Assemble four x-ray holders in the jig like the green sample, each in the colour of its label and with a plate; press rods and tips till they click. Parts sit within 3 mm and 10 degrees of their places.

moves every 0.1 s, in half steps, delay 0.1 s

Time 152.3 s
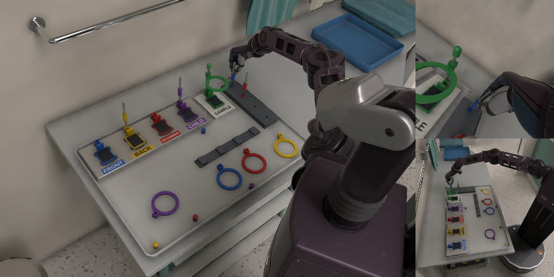C549 R538709506489599491439500579000t513533604i513548605m505537559r492534553l482533548e583647434

R498438496
R501438496
R500452497
R500472497
hold
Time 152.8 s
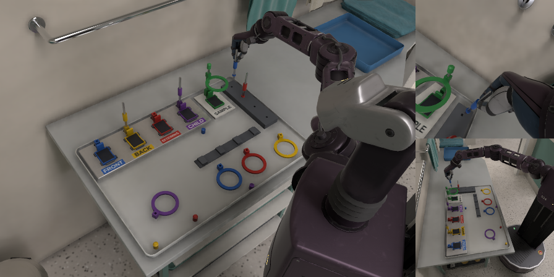C549 R538695506489599492439500579000t513533604i513548605m505536559r492534553l482533548e587641433

hold
hold
hold
Ri500497499r500501499 B500501499
B502504490
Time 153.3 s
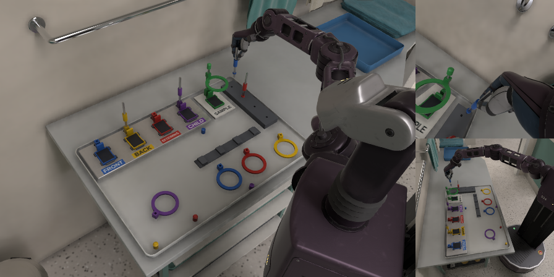C549 R538693506489599491439500579000t513533604i513548605m505536559r492534553l482533548e587641433

B505511473
R498496496 B508519455
B511524442
B512525438
B511524441
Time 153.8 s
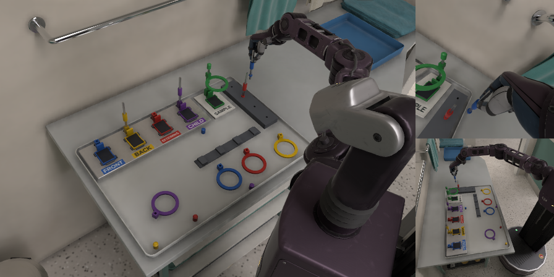C549 R555693503488599493448500586000t513533604i513548605m505536559r492535552l482533548e596641425

B509520452
B506514467
hold
hold
hold
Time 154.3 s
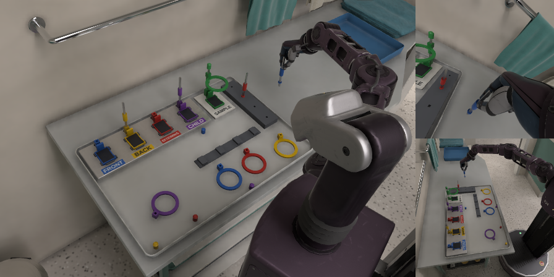C549 R576693497487599495462500592000t513533604i513548605m505536559r492535552l482533548e604641414

hold
hold
hold
hold
hold
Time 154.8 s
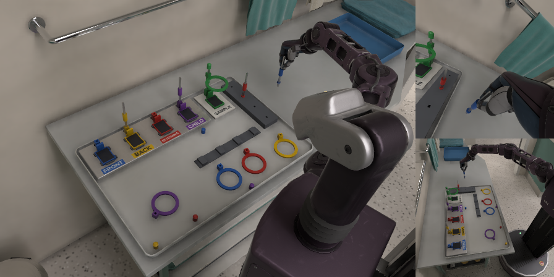C549 R575693497487599495461500592000t513533604i513548605m505536559r492535552l482533548e604641414

hold
R495498496
R483494490
R466488482500498500500
R437480469500496500500
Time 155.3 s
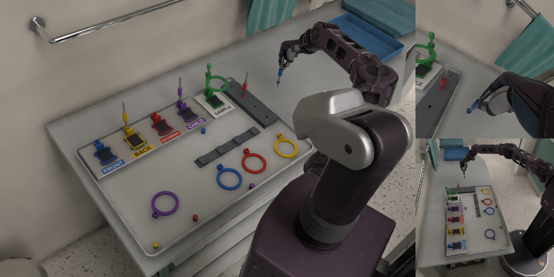C549 R574693497487599494461500592000t513533604i513548605m505536559r492535552l482533548e605641414

R411474459500494500500
R395470452500494500500
R389470449500494500500
R387470448500494500500
R387470448499494502500
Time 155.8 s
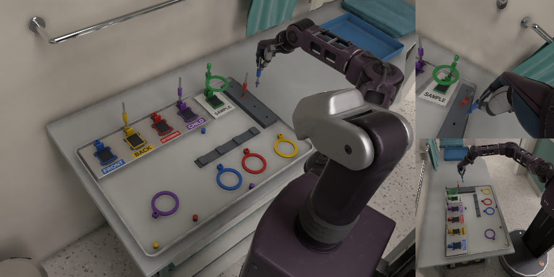C549 R552687486488599494457500590000t513533604i513548605m505536559r492535552l482533548e606639413

R386476447499494502500
R386486447500494500500
R386496447500494500500
R386504447500492500500
R384510447499492502500e429526520
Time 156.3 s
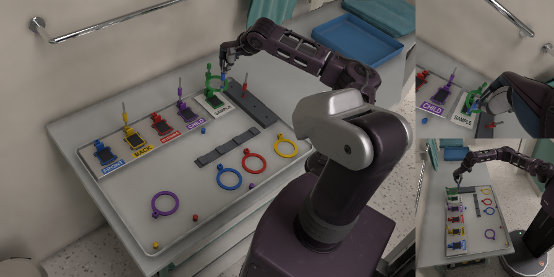C549 R525682475488599494453500588000t513533604i513548605m505536559r492535552l482533548e595645418

R386510447499494502500
R386510446500494500500
R386510446500494500500
R386510446502494501500
R387510448502494501500
